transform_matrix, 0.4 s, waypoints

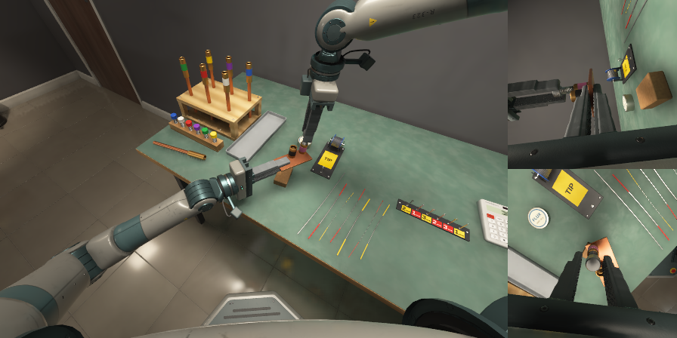R 562 -183 192, -1 1 -100, -99 15 1, 34. L 519 -120 113, 39 -92 -1, -1 1 -100, 6. Camera 131 -5 580, 62 -4 -78, -6 -100 0
right matrix: -0.153 -0.988 -0.011 0.562 -0.988 0.152 0.014 -0.183 -0.012 0.013 -1.000 0.192; gripper: 0.034
left matrix: -0.920 -0.010 0.392 0.519 -0.392 0.008 -0.920 -0.120 0.006 -1.000 -0.011 0.113; gripper: 0.006

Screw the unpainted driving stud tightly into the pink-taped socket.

right matrix: 0.252 -0.968 -0.009 0.562 -0.967 -0.252 0.019 -0.183 -0.021 0.004 -1.000 0.192
left matrix: -0.920 -0.004 0.391 0.519 -0.391 -0.001 -0.920 -0.120 0.004 -1.000 0.000 0.115; gripper: 0.000
